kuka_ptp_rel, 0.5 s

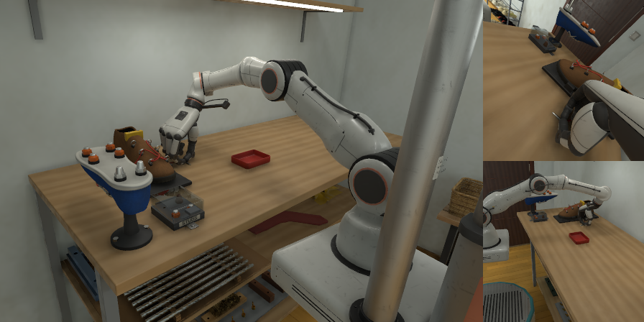R joints -1 58 47 0 109 -151, 721 133 -1, 1 0 -100, -38 93 0, 0, tips 25 56 155, 27 76 157, 9 61 106, -14 57 94, -30 55 84. Torso joints 390. Base. Camera -253 597 445, 75 -55 -37, -58 -82 4

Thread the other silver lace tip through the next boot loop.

PTP_REL {A1 -0.03, A2 -0.74, A3 -0.76, A4 -0.85, A5 1.72, A6 0.01}
SET_thumb({thumb_x 0.9, thumb_y 4.1, thumb_z -0.8})
SET_index({index_x 0.7, index_y -5.1, index_z -1.5})
SET_middle({middle_x 0.1, middle_y -0.2, middle_z -3.3})
SET_ring({ring_x 0.0, ring_y -0.1, ring_z -3.0})
SET_little({little_x 0.4, little_y 0.5, little_z -1.9})
